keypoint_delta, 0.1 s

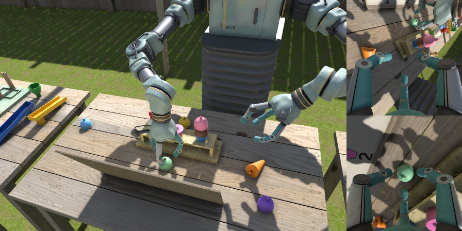R -83 680 564, -4 98 -17, 23 18 96, 62, tips 0 -38 146, 34 20 147, -34 20 147. L 208 572 572, -71 70 10, -69 -72 10, 63, tips 0 39 146, 34 -20 147, -34 -20 147. Base. Camera 732, -5 66 75, 100 8 0

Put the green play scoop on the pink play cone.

R500524498501500503499498495i500500500m500500500 L500500500503503499497497500t500500500i500500500m500500500 B500500500
